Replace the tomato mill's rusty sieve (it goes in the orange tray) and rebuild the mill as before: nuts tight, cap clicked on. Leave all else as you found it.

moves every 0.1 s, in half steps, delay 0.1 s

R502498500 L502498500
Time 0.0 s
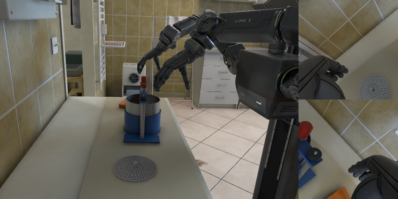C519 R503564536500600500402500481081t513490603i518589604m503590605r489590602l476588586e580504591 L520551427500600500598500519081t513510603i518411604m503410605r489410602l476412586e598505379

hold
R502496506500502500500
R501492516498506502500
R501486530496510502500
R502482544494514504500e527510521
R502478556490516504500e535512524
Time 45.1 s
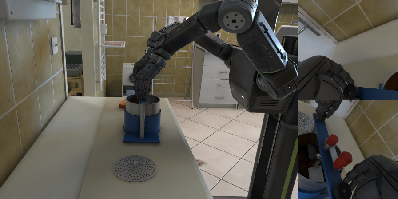C519 R497570514501600500422501438025t514521605i518560606m503558605r489553602l477555592e556512589 L498570465500600500578500562024t514478604i518441606m503441606r489447602l476445592e563496426

R500498498500644502500t500495500i500504499m500505500r500509500l500509500 L503500495502644502500t499505500m501496499r500491500l500491500
R498498500500646502500t499497500i500502499e485462378 L501498496500644502500m501498499
R500496502501648504500i500499500m500501500e488468361 L500498498501644504500i499500500
R502496502502644502500t499505500i500497500m500497500r500496500l500497500e487482359 L500496498503640503500t499497500i500504499m500503500r500504500l501504500
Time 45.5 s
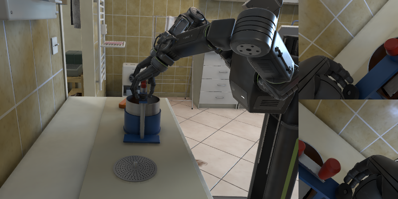C519 R497570513502600499401502513035t513516605i517564605m503563605r489562602l477563592e556501574 L498570464502600499599498486034t513483604i518437606m504436605r489438603l476436592e566510402

R504498499502620502500t500506500i500495500m500496500r500494500l500496500e493488375 L500496498505618503500t500495500i500506499m500504500r500506500l501505500
R504498499502590502500t500506500i500495500m500495500r500494500l500496500 L500498500505590503500i500506500m500505500r500506500l500505500
R504498499500552500500t501500500i500495500m500496500r500496500l500495500e499500441 L500498502502552502500t500496500m500505500r500504500l500504500
R505498503500516500500t501499500i500495500m500496500 L501498504502516502500t499502500i500503500m500504500l500503500
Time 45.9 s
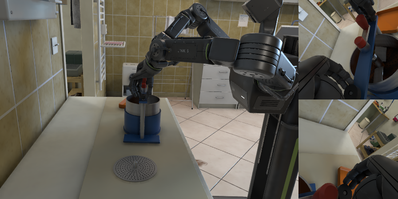C519 R497570513500600500433500574027t512520605i517559605m503560605r489557602l477560592e555498554 L498570464500600499567499426026t513480604i518442605m504440605r489443603l477440592e566522395

R503498503500460500500t501504499i500499500m500501500r500497500l500496500 L501498504500460500500t499498500m499500500r500503500l500504500
R503500503500410500500t501512498i500496499m501500500 L503500503500410498500t500490498i500505499m500500499e515438521
R504500501500376500500t501513497 L505498503500376500500t501482496i499508498m500502499e510426535
R505498503500362500500t501514496i500495498m500498499 L503498503500362502500t503481494i499510497m500503499
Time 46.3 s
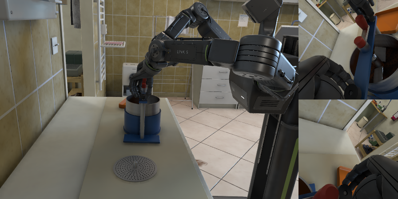C519 R496570513500600500425500566024t513520605i517556605m503558605r489554602l476556592e556497555 L498570464501600500575499434024t512480604i518444605m503443605r489446603l477444592e567520395

R503498503500356500500t500514496i500494498 L499496504500356502500t503483495i499513496m500506499r500501500l500501500
R503498503500354500500t499515496i500491498m500497499 L498496502498354502500i499514496m500507498r500503500l500503500
R503498503498352500500t499516495i500490497 L498496502498354502500e461436621
R501498504497356503500t500517495 L500498502497358503500e469428644
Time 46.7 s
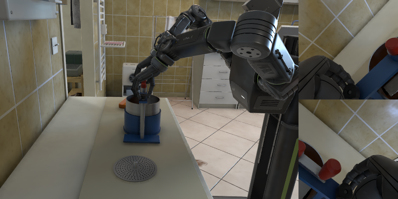C519 R497570513501600501400501493021t514523604i518557605m503557604r489553602l476555592e557501576 L498570464502600501600498507020t513476604i518444605m503443605r489448603l477446592e565509405

R499498504497380503500t501518495i499488497m500495499r500499500l500498500 L502496502497380503500e480438640
R498496502495410505500 L504496501497408503500e489452617
R498494500497446503500 L504492501498444502500
R500490500 L504490499
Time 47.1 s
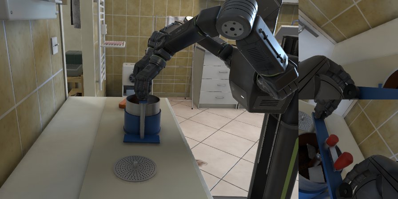C519 R497570513500600501429501430020t514524604i518557605m503557605r489552602l476554592e555514590 L498570464500600500571500570020t512476604i517444605m503443605r490450603l477448592e561498426

hold
hold
L504492501
Rt498516495m500497499
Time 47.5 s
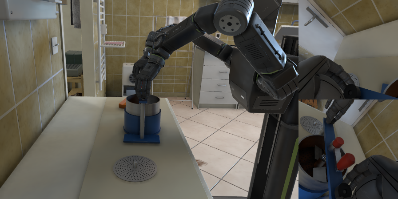C519 R497570513500600500438500422020t514524605i517557605m503556605r489552602l476553592e555517592 L498570464500600500562500578020t513477604i517444606m503443605r490450603l477448592e561497430

Rt498515495i500489497
Rt498514495i500490497m500498499
R502494500t499507498i500495499m500499500 L504494501t501492498i500507498m500503499
R502498500500502500500t501500500i499500500m501500500 L504498501500502500500t500501500i500501500m500501500
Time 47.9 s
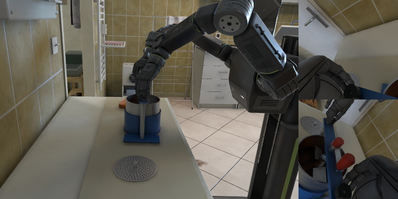C519 R497570513500600500438500422021t514523605i518557605m503556605r489552602l476553592e555517592 L498570464500600500562500578020t513476604i517444606m503443605r490450603l477448592e561496430

R502500500500528500500t501500500i499501500m500501500r500501500l500501500 L504500501500528500500i500499500m500499500r500499500l500499500e507500484
R502502500500572500500t500499500i499502500m500502500r500502500l500502500 L504502499500572500500t500502500i500499500m500498500r500498500l500498500
R504502499500610500500t500499500i500502500m500503500r500503500l500503500 L504502501500612500500t500502500i500498500r500497500l500497500e520540385
R503500497500632500500t500498500i500503500m500503500r500504500l500504500e507428421 L504502499502634500500t500503500i500498500m500498500r500496500l500496500e513586346
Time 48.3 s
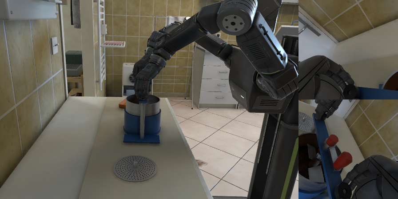C519 R497570514501600500422501438025t514521605i517560606m503558605r489554602l476555592e556513590 L498570464500600500578500562025t513478604i518441606m502441605r489448602l477447592e562496427

R500498498500642502500t500494500i500505500m500505500r500510500l500510500 L503500497502642500500t500505500i500495499m501495499r500491500l500490500
R498498500500646502500t499495500i500504499m500505500r500508500 L501498496500644502500m501495499r500490500l500490500
R498496502501648504500i500501500m500503500e485462368 L500498498500644502500i500498500m501497500l500493500
R502496502501648504500i500499500m500500501e489472357 L502496498503644503500m500501500
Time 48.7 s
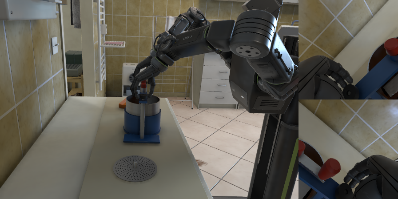C519 R497570513502600499401502513035t514516605i517564605m503563605r489563603l476564592e556502576 L498570464502600499599498486034t513483604i518437605m503436605r489439603l477436592e565509404

R504496499502632502500t499507500i500495500m500495500r500494500l501496500e492482362 L500496498505630503500t500494500i500505500m500505500r500506500l500505500
R504498499502606502500i500494500r500494500e499490384 L498496498505604503500t500495500i500506500m500510500r500506500l500505500
R504498499502570500500i500494500m500494500r500494500 L498498500505570503500i500506500m500504500r500506500
Rt501500500i500494500m500495500r500496500l500496500 L501498504502536502500i500505500m500504500r500503500l500504500
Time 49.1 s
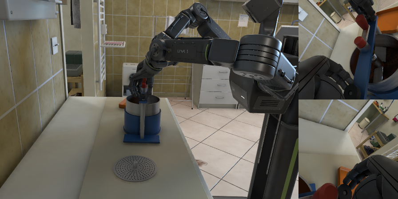C519 R497570513500600500433500574027t512520605i517559606m503559605r489558603l477561592e555498555 L498570464501600499567499426025t513479604i518441605m503442605r489442603l477440592e566521395

R503498503500490500500t502505498i500498499m500499499r500497500l500495500 L503498503500488500500t499497499i500501499m500499500r500504500l500505500
R503500503500434500500t502513497i500496499m500499499 L503498503500434500500t500490498i500504499m500501500
R502500502500390500500t502516496i500496498 L503498503500390500500t500489498
R505498503500366500500t502516495i500494498m500498499e506514630 L503498505500368500500t501489497i499505498m500502499
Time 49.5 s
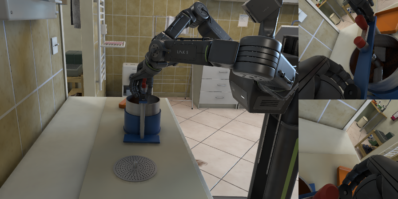C519 R497570513500600500426500567022t512522604i517557605m503557605r489554602l477556592e556497553 L498570463501600500575499434022t513478604i518443605m503443605r489446603l476444592e566522394

R503498503498356500500t501517495i500493498 L501498504500358502500t501489497i499508498m500503499
R501498504498354500500t501517495i500491498m500497499 L499498504498356502500t502488496i499509497m500505498e475426592
R501498504498354500500t500517495 L498496502499354504500t503487496i500510497
R500498502498354502500 L500498502497354503500t503486495m501506498e462432635
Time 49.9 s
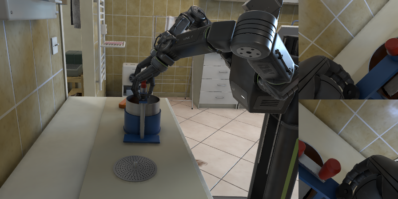C519 R497570513501600500400501493021t513524604i518557605m503556604r489554602l477556592e557501575 L498570464502600501600498507021t512476604i518443605m503442605r489447603l476445592e565510403

R500498502497368503500 L500496500497368503500t503484495i499511497m501507498r500501500l500501500e475430645
R498498502497394505500t501516495 L502496502497392503500t503484495e484444631
R498496502497428503500i499490497m501496498 L502494500497426503500e493462600
R500492500498460502500 L504490499498460500500e502476563
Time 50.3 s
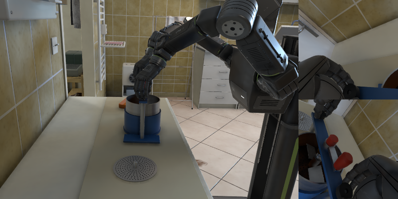C519 R497570513500600501429501430020t512524604i518558605m503557605r489554602l477556592e556513590 L498570464500600500571500570020t513476604i517443605m504443605r489448603l476446592e561499424

R500490500498482500500 L504490499e504484536
Lt501490498i500508499m500504499
Rt501513496i499492498m500497499 L502496500500498500500
Rt501515495i499491497 Li500509498
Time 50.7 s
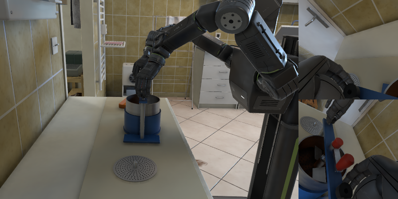C519 R497569513500600500438500422020t512524604i518558605m504557604r489554602l477556592e555518592 L498569464500600500562500578021t514476604i518443605m503443605r490448603l476446592e562495432

Rt501516495i499490497m500496499
Rt501517495i500489497m500495499r500498500l500498500
hold
hold
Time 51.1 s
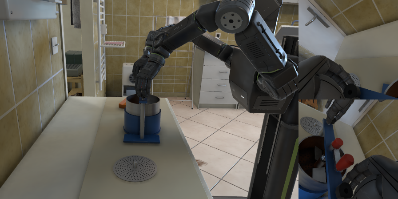C519 R497569514500600500438500422020t512524604i518558605m503557605r489553603l477555592e555518592 L498569464500600500562500579021t514476604i518443605m503443605r490448603l476446592e562495432

hold
hold
L502500500
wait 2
R500482500t500515495i499490498 L502482500t501490497i499507498
R495470503 L503466497500502500500t501491497
R469474517500504500500t500514496 L512454489500510500500
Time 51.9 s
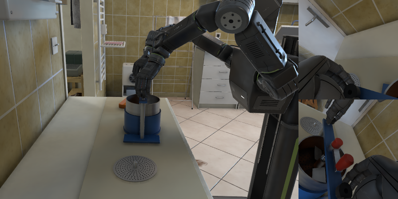C519 R497569514500600500438500422020t512524604i518558605m503557605r489552602l477554592e555518592 L498569464500600500562500578021t514477604i518443605m503443605r489448603l476446592e562495432

R446494533500506500500t500513496 L522456481500520500500m500503499
R434536537500508500500t501508498i499493498m500497499e480530492 L534476468500530500500t500491498i500506499
R438576536t501509497e476542493 L542502460500538500500
R448606532500506502500t502511497i499492498m500496498e474552493 L544544459500540500500t500489497i500507498
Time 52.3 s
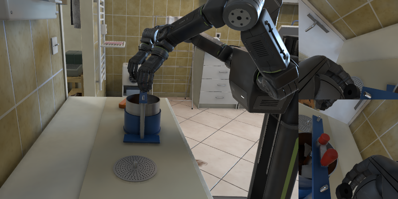C519 R490567518501600499436500423020t511524604i518557605m503557605r489552602l477554592e553520592 L500562461500600500569500572021t514477604i517443605m503443605r490448603l476446592e567493426

R453618527500506502500t502514496e474560493 L543582462500538500500t501488497i500508498m500504499
R457624526500506502500e473564490 L540612467500534498500t501487496e486558427
R459626526500506502500t501513497e472566486 L538626469502532498500t501486496i499509497m501505498r500501500l501502500e471586416
R459624526500506502500i499491498m501496499e474568483 L536632469502532498500r500502500e467610409
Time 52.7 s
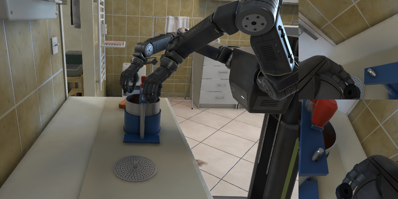C519 R481586523500600499433500426020t511524604i518557605m503556604r489552602l477554592e549529591 L507573455500600499583501556021t514477604i518444605m503443605r489448603l476446592e570496414

R462616523 L536632469502532500500t501489497i499508498e474618411
R471596519500504500500 L536630469500530500500t500491498i500507499m500504499e483628414
R481574515 L535622472500528502500e493632424
R488554509 L529602475500524502500e503620438
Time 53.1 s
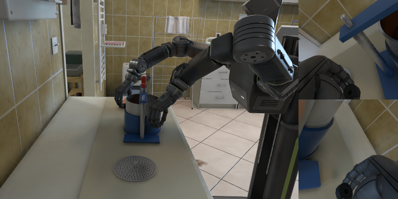C519 R474605526500600499431500427021t511524604i517557605m504557604r489552602l477554592e545539588 L512595450501600500592499539021t514477604i517444605m503444605r490450603l477448592e565515399

R495538505500502502500t501510497i500493498 L522580481500518502500e508594453
R498522502t501508498i500494498m500497499 L516558488e504568472
R502510502 L509542494500506500500e499548488
L504524499
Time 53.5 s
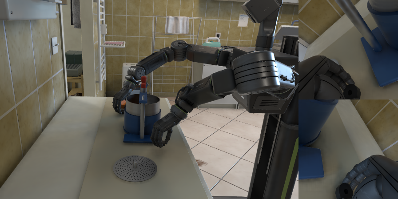C519 R472613528500600500430500428021t511523604i518557605m504557604r489552602l477554592e544544587 L516610446500600500596500529021t513477604i518444606m503444605r490450602l477448592e566532391

hold
hold
hold
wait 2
R502498500
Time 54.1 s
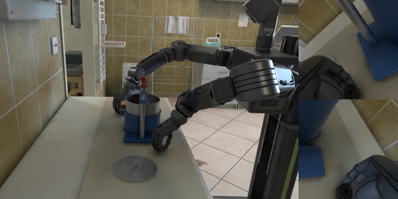C519 R472613528500600500430500428021t511523604i518557605m503557604r489552602l477554592e544544587 L517613446500600500596500527021t513477604i518444606m503444605r490450602l477448592e566535390

R502498498
hold
L502500500
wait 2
R502500502t501504499i500497499m500499499 Lt501495499i500503499m500502499
Rt500501500i500499500m500499500 L502500502t501500500i500501500m500501500
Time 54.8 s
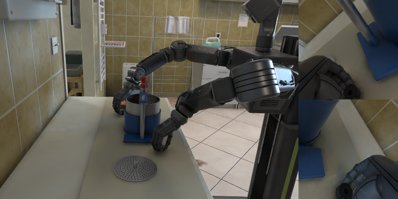C519 R472613527500600500430500428021t511523604i518557605m503557604r489552602l477554592e544544587 L517614446500600500596500527021t513477604i518444606m503444605r490450602l477448592e566535390

Rt500499500i500501500m500501500r500501500l500501500 Lt500501500i500499500m500499500r500499500l500499500
Rt500499500i500502500m500502500r500502500l500502500 L502498502t499501500i500498500m500498500r500498500l500498500
R502496500t500498500i500502500m500503500r500503500l500503500 L502496500t499502500i500497500m500497500r500497500l500497500
R502492500t500497500i500503500m500503500r500504500l500504500 L502492500t500499500i500501500m500500499r500499500l500499500
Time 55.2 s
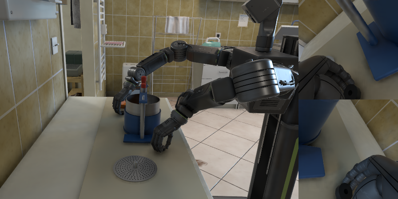C519 R472614527500600500430500428024t511521605i518559605m503558604r489553602l477555592e544544587 L517614446500600500596500527024t514479604i518442606m503443605r490449602l477447592e566535390

R504478499t500493500i500506500m500506500r500510500l500510500 L502478500t500505500i500495500m500495500r500493500l500493500
R506462499500502500500t501497500i500502500m500501501r500507500l500507500 L500460502t500509500i500491500m500490500r500488500l500487500
R515436495500510500500t501493500i500506500m500506501r500510500l500509499 L495430505500502500500t499509500m500491501r500488500l500487500
R526412488500520500500t501494500i500504500l500506499 L490404510500504500500r500490500l500491500
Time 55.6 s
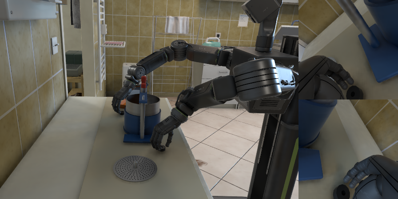C519 R472611527500600500430500428034t511517605i518564605m503563605r489562603l477564592e544543587 L516611446500600500596500527034t513483605i518437606m503437605r489441603l477439592e567534389

R535394484500530500500e521404502 L487382515500506500500e521444502
R543382480500536500500l500502500e528392496 L485370518500508500500e522440505
R544378478500538500500e530404497 L484364518500508500500e523438509
R546378477500540500500e530420497 L482364518500508500500e519444512
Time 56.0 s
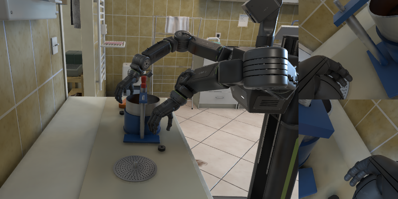C519 R477595525500600500421499439043t512511605i518567605m503567605r489568603l477570591e548529588 L514593448500600500597500525044t513489604i518433606m503432606r489432603l477430592e570526389

R546378477500540498500e531428493 L475368526500512500500e509444521
R546380477500540498500e532426487 L465378534500516500500
R546396477500540500500 L447404549500522502500
R548418475500542500500 L435432559500526502500
